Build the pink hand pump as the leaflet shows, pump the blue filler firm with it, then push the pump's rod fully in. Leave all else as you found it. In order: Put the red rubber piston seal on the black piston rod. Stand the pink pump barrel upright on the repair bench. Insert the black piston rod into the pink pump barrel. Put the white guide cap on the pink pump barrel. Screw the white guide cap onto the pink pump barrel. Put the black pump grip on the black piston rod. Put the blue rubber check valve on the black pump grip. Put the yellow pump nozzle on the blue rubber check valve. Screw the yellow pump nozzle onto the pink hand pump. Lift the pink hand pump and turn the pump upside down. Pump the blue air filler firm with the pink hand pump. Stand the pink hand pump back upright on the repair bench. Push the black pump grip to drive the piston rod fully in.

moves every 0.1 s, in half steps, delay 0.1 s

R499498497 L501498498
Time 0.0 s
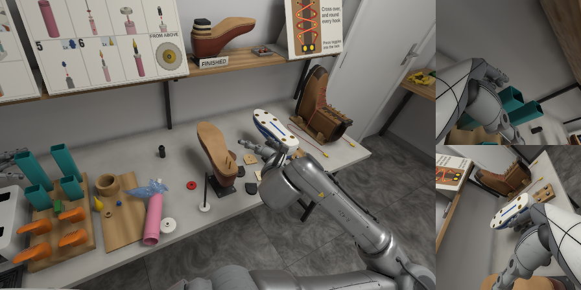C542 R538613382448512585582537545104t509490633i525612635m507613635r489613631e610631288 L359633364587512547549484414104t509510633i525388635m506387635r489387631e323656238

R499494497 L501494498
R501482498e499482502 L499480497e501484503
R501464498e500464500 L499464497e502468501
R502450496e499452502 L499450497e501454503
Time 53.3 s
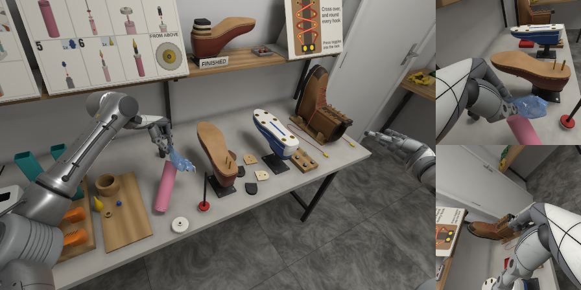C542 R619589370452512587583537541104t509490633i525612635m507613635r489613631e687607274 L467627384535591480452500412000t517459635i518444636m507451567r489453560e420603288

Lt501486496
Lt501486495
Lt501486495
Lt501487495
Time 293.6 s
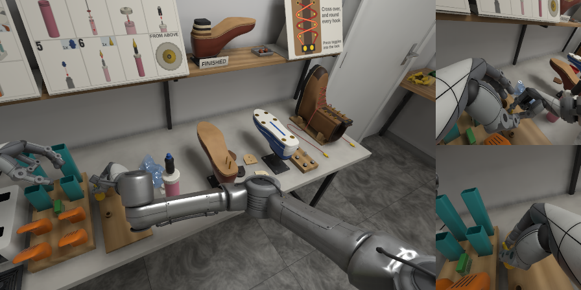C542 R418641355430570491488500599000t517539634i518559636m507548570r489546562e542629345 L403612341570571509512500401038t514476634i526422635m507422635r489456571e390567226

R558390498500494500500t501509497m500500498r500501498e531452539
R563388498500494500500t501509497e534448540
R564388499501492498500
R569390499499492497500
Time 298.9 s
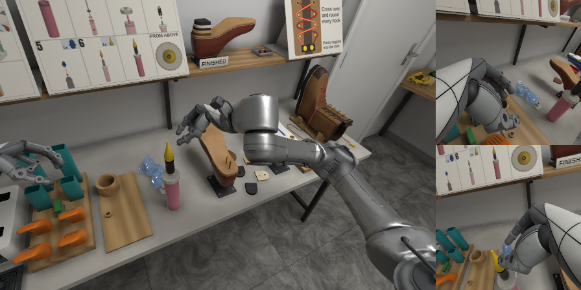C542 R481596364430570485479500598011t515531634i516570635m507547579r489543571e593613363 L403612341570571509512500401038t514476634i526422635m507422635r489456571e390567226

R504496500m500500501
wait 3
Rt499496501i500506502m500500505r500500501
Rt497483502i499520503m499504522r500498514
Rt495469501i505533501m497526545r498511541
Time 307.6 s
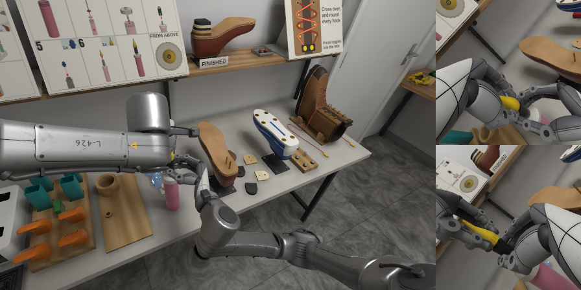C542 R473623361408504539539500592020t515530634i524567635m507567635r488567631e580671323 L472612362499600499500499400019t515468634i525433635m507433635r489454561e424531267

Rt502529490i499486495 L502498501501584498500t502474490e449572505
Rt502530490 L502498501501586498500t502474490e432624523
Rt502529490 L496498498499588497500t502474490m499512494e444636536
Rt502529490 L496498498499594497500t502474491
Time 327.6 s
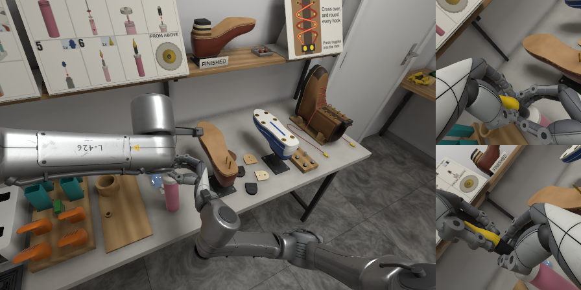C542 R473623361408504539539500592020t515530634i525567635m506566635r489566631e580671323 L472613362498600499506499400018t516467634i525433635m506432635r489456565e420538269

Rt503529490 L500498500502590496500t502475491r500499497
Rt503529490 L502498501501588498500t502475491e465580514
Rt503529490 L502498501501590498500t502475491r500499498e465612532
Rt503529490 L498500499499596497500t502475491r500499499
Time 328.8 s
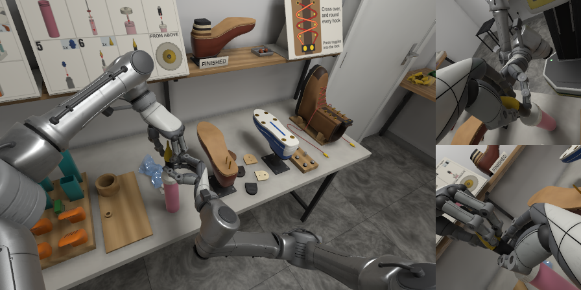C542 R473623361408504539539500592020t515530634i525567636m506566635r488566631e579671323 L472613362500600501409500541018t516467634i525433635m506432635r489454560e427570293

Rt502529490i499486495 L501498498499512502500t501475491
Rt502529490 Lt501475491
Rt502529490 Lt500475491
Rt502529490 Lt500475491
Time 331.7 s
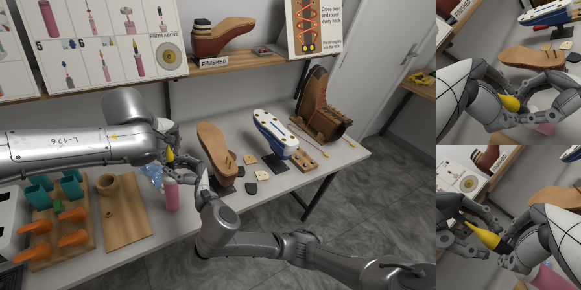C542 R473623361408504539539500592020t515530634i525567635m506566635r489566631e579671323 L472613361500600499477499403034t514475634i526424636m507424636r489456571e417539266

Rt501529490 L504498500502398501500e557474544
Rt501529490 L503498499501396503500
Rt501529490 L502498501501396503500e589472559
Rt501529490 L502498501500396504500
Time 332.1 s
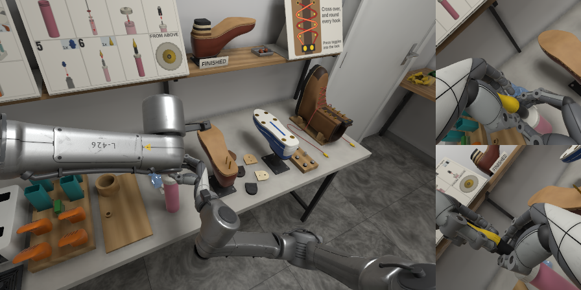C542 R473623361408504539539500592020t515530634i525567635m506566635r489566631e579671323 L472613362501600500547499412034t514475634i526424636m507424636r489456571e427534274

Rt501529490 L503496499500408504500
Rt501529490 L503498499498426504500i500501500m500502500
Rt501529490 L501498498499450502500t500497501i500505500m500505500e551500533
Rt501529490 L501498498499474502500t501496501m500506500
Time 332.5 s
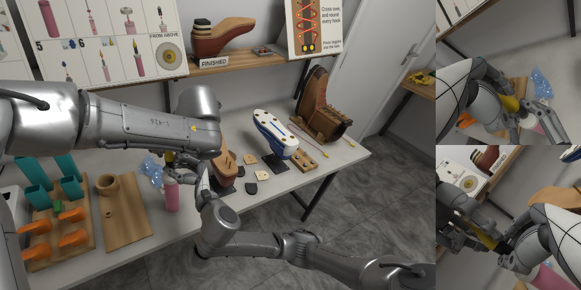C542 R473623361408503539539500592020t515530634i525567635m506566635r489566631e579671323 L472613362501600500591499458034t514475634i526424636m507424636r489456571e443531284

Rt501529490 L502496496499490502500i500506500m500506499
Rt501529490 Lt501494500i500506500m500506500
Rt501529490 Lt501494500i500506500m500503500
Rt501529490 Lt501494500i500506500m500501500
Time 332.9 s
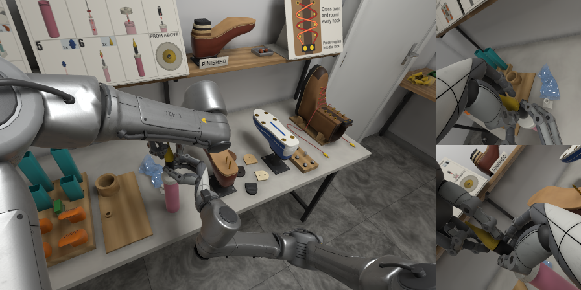C542 R473623361408504539539500592020t515530634i525567635m506566635r489566631e579671323 L472613362500600500595500469023t515470635i526431636m507430636r489456571e447531286

Rt501529490 L501500498t501492498i499504499m500505498
Rt501529490 L501500498500516500500t502482494i498509497m499511496r500500497
Rt501529490 L501500498500536500500t502479493i498510496m499512495
Rt501529490 L499500497500562500500t502478493i498512496m499513495r500500497
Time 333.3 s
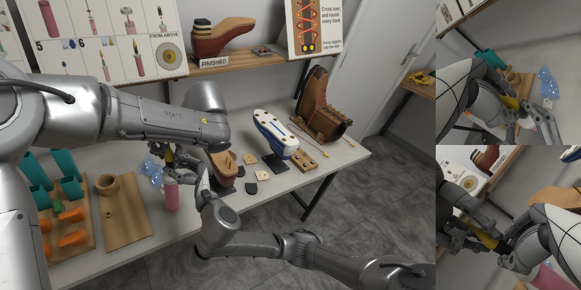C542 R474623361408504539539500592020t515530634i525567635m506566635r489566631e580671323 L472613362500600500594500466020t515468635i526433636m507431636r489456571e446531285

Rt501529490 L497498496501586498500t502478493r500500497e424510456
Rt501529490 L498498495501600498500t502475492i498513496m500513495r500500497
Rt501529490 L500500496501604498500t503472490i498514495m500514494r500500497
Rt501529490r500498500 L500498496501606498500t503470489i497515495m500515494r500500497e414536447
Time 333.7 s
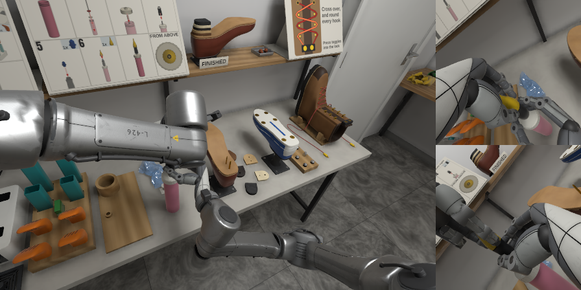C542 R473623361408504539539500592020t515530634i525567635m506566635r489566631e580671323 L472613362499600499562500421019t515468635i526434636m506432636r489456566e433532277

Rt501529490 L499498497501606498500t503470489m499515493r500499497
Rt501529490 L499498497502600496500t503470489r500499497e447528462
Rt501529490m500489495r500497499 L499498497502594496500t503471489m499516493r500499497
Rt501529490 L500498500502592496500t503471488r500499498
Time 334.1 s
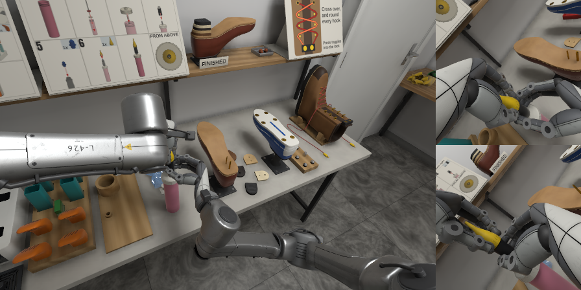C542 R473623361408504539539500592020t515530634i525567635m506566635r489566631e580671323 L472613361499600499492499400018t516467634i525433636m506432636r489455563e418538268

Rt501529490 L502498501501588498500t503471489e462578511
Rt501529490 L500498500501588498500t502471489r500499499e459612527
Rt501530489 L498500499499594497500t502470489
Rt501529490 L498498499499600497500t502470489
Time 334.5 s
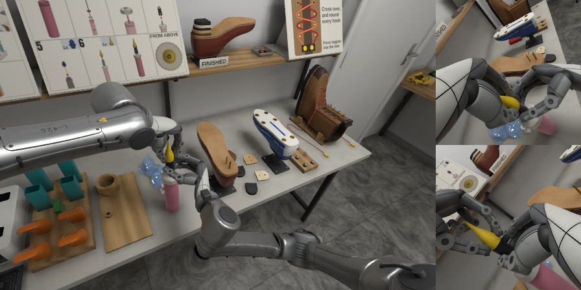C542 R473623361408504539539500592020t515530634i525567635m507566635r489566631e579671323 L472613362498600500434499425018t516468634i525433636m507432636r489454561e411552268

Rt501529489 L503498499498604499500t502470489
Rt501529490 L504498500498606499500t502471489e553560584
Rt501530489 L504498502498606499500t502471489
Rt501530489 L502498501498602499500t502471489
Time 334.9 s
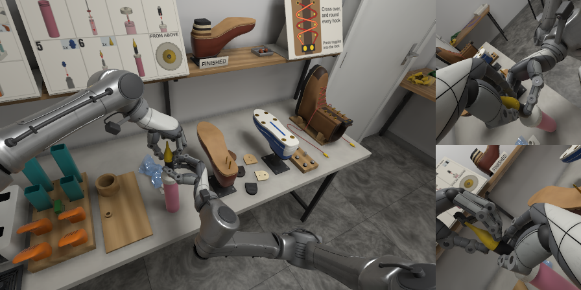C542 R473623361408504539539500592020t515530634i525567635m507566635r489566631e579671323 L471613362499600501401499488018t516467634i525433636m507432636r489454560e415567281

Rt501529489 L503498499497588501500t502471489e587508574
Rt501529490 L503498499497568501500t502471489
Rt501529490 L504498497499540502500t502471489
Rt501529490 L501498498499516502500t502471489
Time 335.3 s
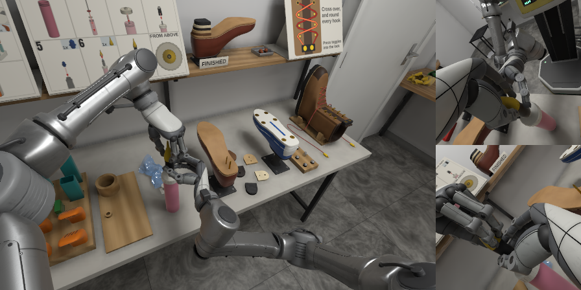C542 R473623361408504539539500592020t515530634i525567635m507567635r489566631e579671323 L472613362501600501412500548018t516467634i525433636m507432636r489454560e429570294

Rt501529490 L499498497t502471489
Rt501529490 Lt501471489
Rt501529490 Lt501476492i498512496m500512495
Rt501529490 Lt500491498i499505499m500505499
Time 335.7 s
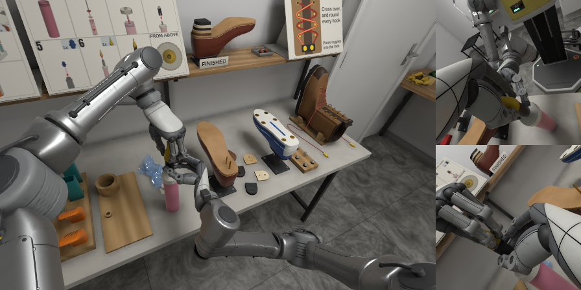C542 R473623361408504539539500592020t515530634i525567635m507567635r489566631e579671323 L472613362500600500416500554018t516467634i525433636m507432636r489454560e432571296

Rt501529490 Lt500501500i500499500m499500500
Rt501529490 Lm499500500
Rt501529490 Li500499500m500499500
Rt501529490 Lt500501500
Rt501529490 Lt500502500i499498500m500498499
Rt501529490 Lt499506499i499494499m500494498r500501503
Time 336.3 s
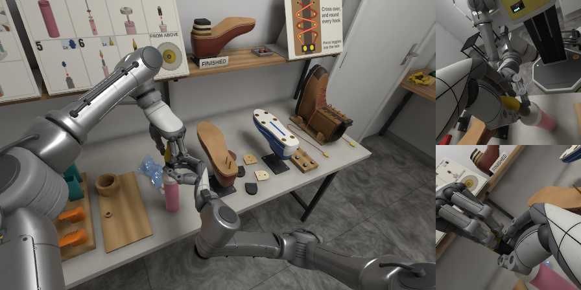C542 R473623361408504539539500592020t515530634i525567635m507567635r489566631e580671323 L472613362500600500416500554023t515470635i526431636m507430637r489454560e432571296

Rt501529490 Lt499504500i499494499r500501506
Rt501529490 Lt500501500i500496499m500498500r500501506
Rt501529490 L502498496500498500500t500501500m500499500r500501506
Rt501529490 L502498496500482500500i501499500m500499500r500501505e490494493
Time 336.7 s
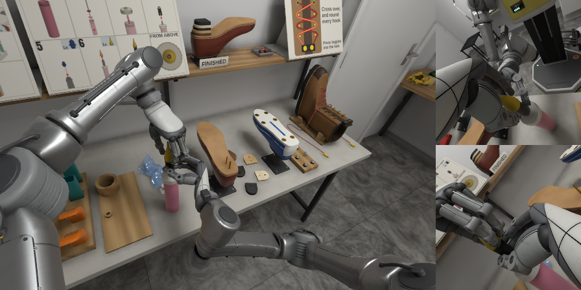C542 R473623361408504539539500592020t515530634i525567635m507566635r489566631e580671323 L472613362500600500416500554032t515474634i525425635m506425635r489455566e432571296

Rt501529490 L502498496500460500500r500501504
Rt501529490 L500498496500432500500
Rt501529490 L500498496500410500500e427486435
Rt501529490 L500498496501398498500r500500501
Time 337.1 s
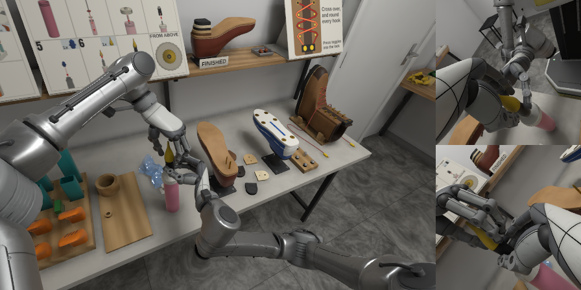C542 R473623361408504539539500592020t515530634i525567635m507566635r489566631e579671323 L472613362499600499402499522034t514475634i526424635m507424635r489456571e425569291

Rt501529490 L500496496503396499500e437458422
Rt501529490 L502496496503396499500
Rt501529490 L504496497503398499500e477422432
Rt501529490 L504496497504404497500
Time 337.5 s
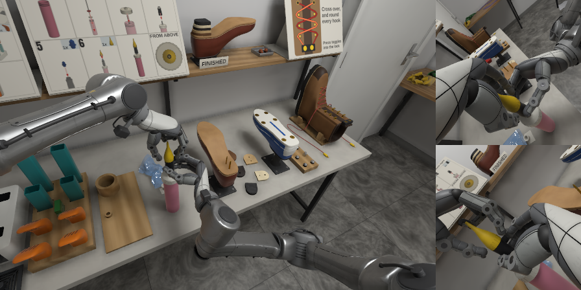C542 R473623361408504539539500592020t515530634i525567635m507566635r489566631e580671323 L472613362499600499413498450034t514475634i526424635m507424635r489456571e413560275

Rt501529490 L504496497503410499500
Rt501529490 L504498495503412499500
Rt501529490 L504498497504414500500
Rt501529490 L504498497504412502500
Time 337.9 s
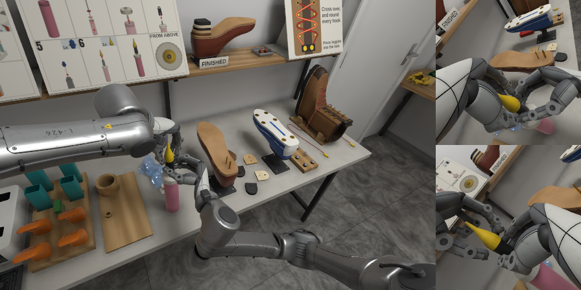C542 R473623361408504539539500592020t515530634i525567635m507566635r489566631e580671323 L472613362500600499461499408034t514475634i526424635m507424635r489456571e415543267

Rt501529490 L505498498502406501500
Rt501529490 L504498500502400501500e552474540
Rt501529490 L504498502501398503500
Rt501529490 L504498502501396503500e584468557
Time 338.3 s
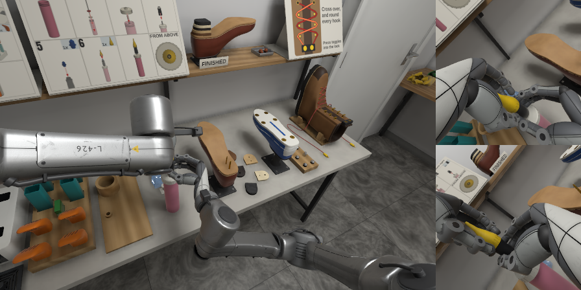C542 R473623361408504539539500592020t515530634i525567635m507566635r489566631e579671323 L472613362501600499528499404034t514475634i526424635m507424635r489456571e422536270

Rt501529490 L503498499501396503500
Rt501529490 L503496499500400504500
Rt501529490 L503496499498414504500e584492552
Rt501529490 L503498499498432504500t500498500i500501500m500502500
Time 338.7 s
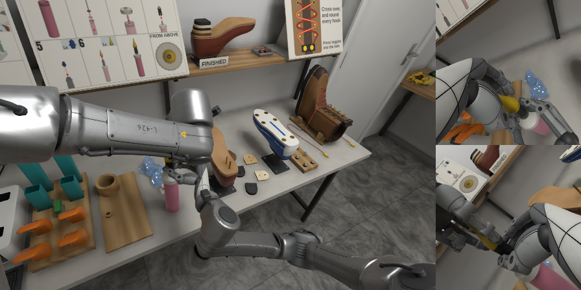C542 R473623361408504539539500592020t515530634i525567635m507566635r489566631e579671323 L472613362501600500584499446034t514475634i526424635m507424635r489456571e438531281

Rt501529490 L502498496498460504500t501495500i500504500m500505500
Rt501529490 L502498496499482502500
Rt501529490 L499498497t501496500i500504500m500505500
Rt501529490 Lt501497500i500504500m500505500
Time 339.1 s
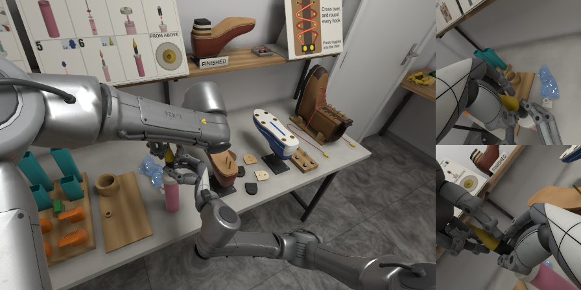C542 R473623361408504539539500592020t515530634i525567635m507566635r489566631e579671323 L472613362500600500595500469026t515470634i526428635m506428635r489456571e447531286

Rt501529490 Lt501497500i500504500m500505500
Rt501529490 Lt500501500i500504500m501500500
Rt501529490 L501498498500504500500i500505500m500499500
Rt501529490 L501498498500522500500i500505500
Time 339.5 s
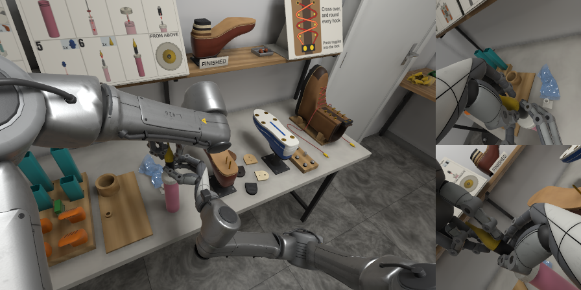C542 R473623361408504539539500592020t515530634i525567635m507566635r489566631e580671323 L472613362500600500595500469023t515470634i526432635m507430636r489456571e447531286

Rt501529490 L500500496500546500500t501492499i499502499m500505499r500500499
Rt501529490 L500500496500574500500t501484496i498505498m500509497r500500497e436504461
Rt501529490 L500500496501594498500t502482495i498507497m500509497
Rt501529490 L498498495501604498500t502481494i499509497m499510496r500500497e407524443
